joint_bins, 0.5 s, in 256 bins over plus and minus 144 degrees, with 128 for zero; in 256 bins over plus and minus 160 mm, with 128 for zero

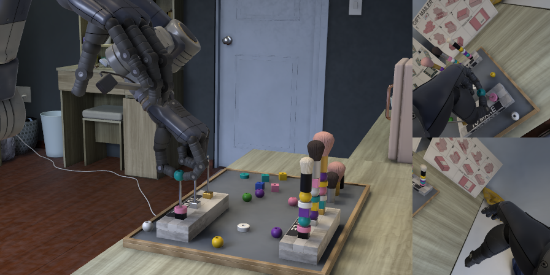R joints 0 28 12 119 2 -111 -12, 460 -245 1098, 0 0 -100, 100 0 0, 96, tips 15 -12 123, 21 106 124, 4 106 125, -13 107 122, -28 104 102. L joints 34 45 -106 103 7 -76 73, 417 18 906, 0 0 -100, -99 15 0, 6, tips 18 -31 106, 18 -60 108, 6 -44 67, -10 -42 60, -21 -40 55. Torso joints 698. Base. Camera 822 -856 1198, -37 90 -22, 92 38 1

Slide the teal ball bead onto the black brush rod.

128 128 128 128 128 128 128 255 128 128 128 128 128 128 128 128 128 128 128 128 128 128 128 129 126 124 122 124 134 131 10 128 128 128 128 128 128 128 128 128 128 128 128 128 128 128 128 128 128 128
